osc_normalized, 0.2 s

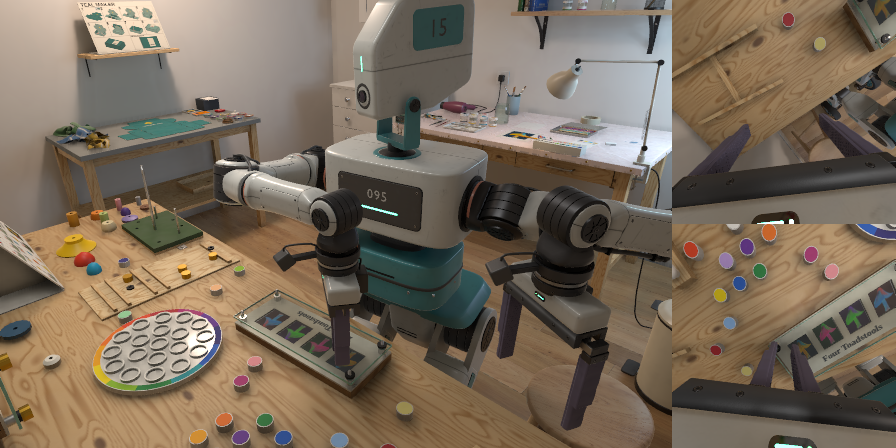R 413 98 81, 0 0 -100, -71 -70 0, 26. L 346 394 125, -1 -1 -100, -58 -82 2, 128. Base. Camera 907 479 617, -71 -55 -43, -60 80 -3

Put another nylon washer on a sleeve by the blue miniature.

[-0.012, -0.260, 0.049, 0.000, 0.000, 0.000, 0.60, 0.000, 0.000, 0.000, 0.000, 0.000, 0.000, -1.00, 0.000, 0.000, 0.000]
